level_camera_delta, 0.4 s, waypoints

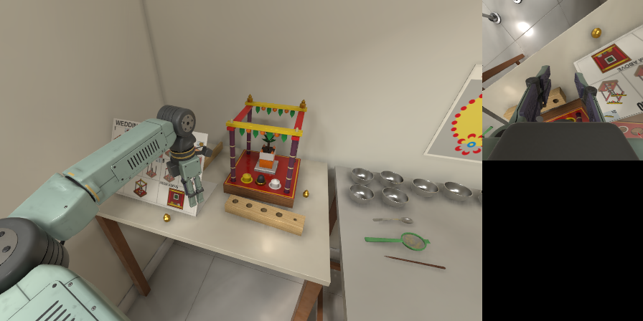R -153 455 477, 1 100 0, -64 1 77, 44. Base. Head 17 34. Camera 1361, 0 57 82, 100 0 0

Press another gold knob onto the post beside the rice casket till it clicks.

R398564524499497502500 B500500500
